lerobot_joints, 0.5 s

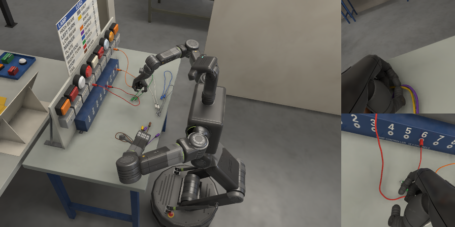R joints 103 69 -95 122 -97 70 -102, 419 -229 124, -22 38 -90, 92 -23 -32, 12, tips 17 28 107, 17 66 108, 7 43 74, -10 40 66, -21 39 59. L joints 98 41 -123 129 -120 104 14, 371 266 -4, 34 3 -94, 9 -100 0, 0, tips 18 -38 106, 19 -51 108, 7 -45 62, -10 -43 56, -22 -42 51. Torso joints 279. Base. Camera 72 984 1299, 8 -68 -73, -98 -20 8
{"right_j1.pos": 102.7, "right_j2.pos": 68.6, "right_j3.pos": -95.1, "right_j4.pos": 121.6, "right_j5.pos": -97.5, "right_j6.pos": 70.4, "right_j7.pos": -102.0, "right_grip.pos": 12, "right_thumb_x.pos": 17.3, "right_thumb_y.pos": 28.0, "right_thumb_z.pos": 106.5, "right_index_x.pos": 17.3, "right_index_y.pos": 66.1, "right_index_z.pos": 107.8, "right_middle_x.pos": 6.6, "right_middle_y.pos": 43.5, "right_middle_z.pos": 73.9, "right_ring_x.pos": -10.1, "right_ring_y.pos": 40.3, "right_ring_z.pos": 66.1, "right_little_x.pos": -21.1, "right_little_y.pos": 39.2, "right_little_z.pos": 59.4, "left_j1.pos": 98.1, "left_j2.pos": 40.9, "left_j3.pos": -123.4, "left_j4.pos": 128.9, "left_j5.pos": -119.5, "left_j6.pos": 104.1, "left_j7.pos": 14.0, "left_grip.pos": 0, "left_thumb_x.pos": 17.8, "left_thumb_y.pos": -37.9, "left_thumb_z.pos": 106.1, "left_index_x.pos": 19.3, "left_index_y.pos": -51.0, "left_index_z.pos": 108.2, "left_middle_x.pos": 6.5, "left_middle_y.pos": -45.3, "left_middle_z.pos": 62.5, "left_ring_x.pos": -9.9, "left_ring_y.pos": -42.8, "left_ring_z.pos": 56.0, "left_little_x.pos": -21.8, "left_little_y.pos": -41.5, "left_little_z.pos": 50.7, "t1.pos": 278.8, "forward.pos": 0.0, "left.pos": 0.0, "turn_left.pos": 0.0}

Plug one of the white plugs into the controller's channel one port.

{"right_j1.pos": 93.9, "right_j2.pos": 83.9, "right_j3.pos": -97.9, "right_j4.pos": 125.7, "right_j5.pos": -92.6, "right_j6.pos": 57.5, "right_j7.pos": -147.9, "right_grip.pos": 12, "right_thumb_x.pos": 17.3, "right_thumb_y.pos": 28.6, "right_thumb_z.pos": 106.7, "right_index_x.pos": 17.2, "right_index_y.pos": 66.0, "right_index_z.pos": 107.8, "right_middle_x.pos": 6.6, "right_middle_y.pos": 44.4, "right_middle_z.pos": 73.2, "right_ring_x.pos": -10.4, "right_ring_y.pos": 40.5, "right_ring_z.pos": 66.4, "right_little_x.pos": -20.8, "right_little_y.pos": 39.3, "right_little_z.pos": 59.0, "left_j1.pos": 97.9, "left_j2.pos": 40.8, "left_j3.pos": -123.5, "left_j4.pos": 128.8, "left_j5.pos": -119.7, "left_j6.pos": 104.0, "left_j7.pos": 14.0, "left_grip.pos": 0, "left_thumb_x.pos": 21.0, "left_thumb_y.pos": -61.6, "left_thumb_z.pos": 88.9, "left_index_x.pos": 24.1, "left_index_y.pos": -29.4, "left_index_z.pos": 89.0, "left_middle_x.pos": 6.5, "left_middle_y.pos": -44.6, "left_middle_z.pos": 63.2, "left_ring_x.pos": -10.4, "left_ring_y.pos": -42.4, "left_ring_z.pos": 56.0, "left_little_x.pos": -21.1, "left_little_y.pos": -40.7, "left_little_z.pos": 51.3, "t1.pos": 278.7, "forward.pos": 0.0, "left.pos": -0.1, "turn_left.pos": 0.0}
